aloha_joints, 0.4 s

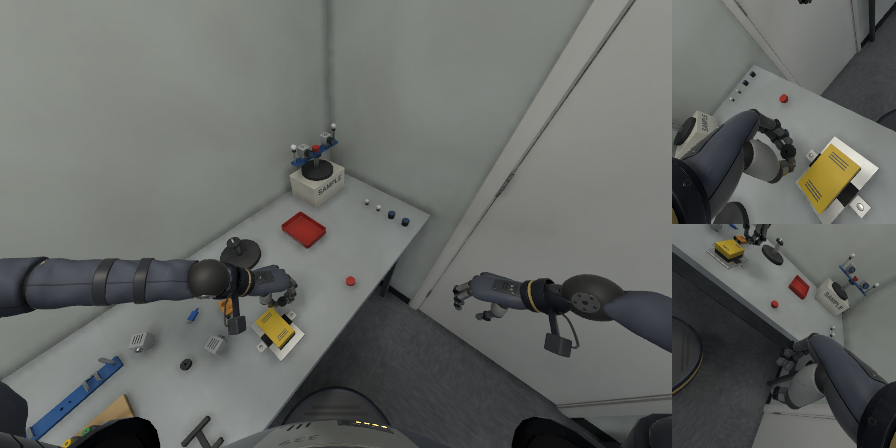R joints 60 97 -93 127 92 -28 -31, 341 -329 143, 0 0 -100, 64 76 -1, 30, tips 15 24 125, 24 70 125, 7 70 125, -10 40 66, -21 39 60. L joints 80 61 -116 128 45 -32 27, 377 144 112, 0 0 -100, -52 85 0, 18, tips 15 -30 124, 24 -62 125, 6 -63 125, -10 -43 56, -22 -42 51. Torso joints 800. Base. Head 0 48. Camera 129 -1 690, 67 0 -74, 0 -100 0
[1.393, 1.067, -2.031, 2.234, 0.782, -0.552, 0.480, 0.18, 0.015, -0.030, 0.124, 0.024, -0.062, 0.125, 0.006, -0.063, 0.125, -0.010, -0.043, 0.056, -0.022, -0.042, 0.051, 1.054, 1.695, -1.631, 2.216, 1.602, -0.485, -0.532, 0.31, 0.015, 0.024, 0.125, 0.024, 0.070, 0.125, 0.007, 0.070, 0.125, -0.010, 0.040, 0.066, -0.021, 0.039, 0.060, 0.800, 0.000, 0.000, 0.000, 0.000, 0.836]

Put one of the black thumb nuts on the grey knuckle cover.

[1.392, 1.071, -2.032, 2.236, 0.780, -0.551, 0.479, 0.03, 0.016, -0.043, 0.120, 0.023, -0.056, 0.123, 0.006, -0.057, 0.122, -0.010, -0.043, 0.056, -0.021, -0.041, 0.052, 1.055, 1.695, -1.629, 2.219, 1.598, -0.487, -0.526, 0.32, 0.015, 0.024, 0.125, 0.024, 0.069, 0.125, 0.007, 0.070, 0.125, -0.010, 0.040, 0.065, -0.022, 0.040, 0.059, 0.800, 0.000, 0.000, 0.205, -0.001, 0.835]
